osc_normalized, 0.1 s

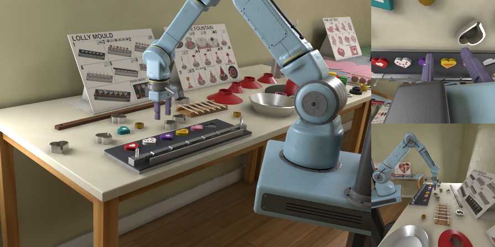R 537 -109 847, -5 1 -100, -28 -96 0, 50. Base. Camera 145 1149 1303, 22 -91 -34, -96 -26 7

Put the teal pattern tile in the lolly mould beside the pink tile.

[0.142, 0.058, -0.005, -0.007, -0.015, -0.178, -0.39, 0.000, 0.000, 0.000]
